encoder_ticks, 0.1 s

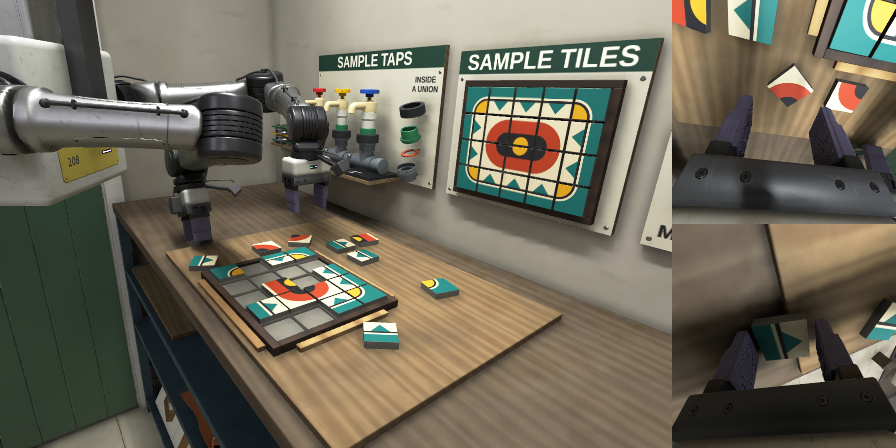R joints 89 -3 -109 122 81 -93 94, 277 33 28, 17 -28 -94, 52 -79 33, 60. L joints 97 19 -103 94 96 -79 18, 524 29 108, 0 0 -100, -82 -57 0, 60. Torso joints 244. Base. Camera 556 -833 352, 4 95 -32, 100 -3 2
3060,2013,802,3440,2967,986,3116,60,3153,2263,875,3114,3141,1149,2258,60,244,0,0,2048

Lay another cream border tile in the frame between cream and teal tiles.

3060,2013,803,3440,2967,986,3116,39,3143,2236,878,3066,3140,1148,2237,60,244,0,0,2048
